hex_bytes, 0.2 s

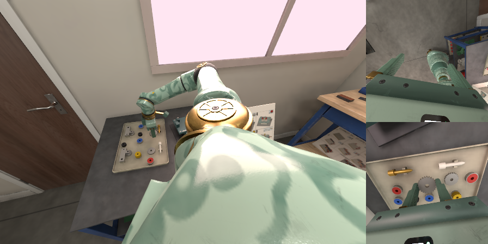R -172 523 485, -1 100 0, 27 0 -96, 43. L -496 174 -293, 0 100 0, 27 0 96, 110. Base. Head -74 42. Camera 599, 0 67 74, 100 0 0

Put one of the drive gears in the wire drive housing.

9617E46407F07EF796B3B800800800800800800000800800800800800
